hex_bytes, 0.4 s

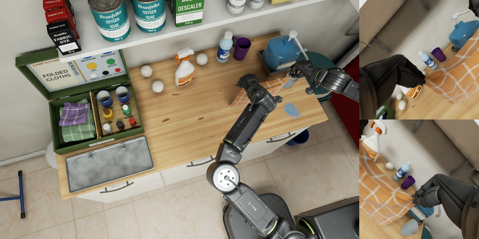R 492 911 573, -12 96 25, -43 -27 86, 0, tips 13 33 105, 19 41 105, 5 41 105, -11 38 103, -24 40 92. L 291 907 512, -4 96 27, 11 27 -96, 0, tips 12 -34 105, 17 -43 106, 2 -38 105, -10 -38 103, -23 -40 92. Base. Camera 2077, 1 93 37, 100 -1 0

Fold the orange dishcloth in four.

800800800800800800FFF800800800800800800800800800800800800800800800800800800800800800FFF800800800800800800800800800800800800800800800800800800
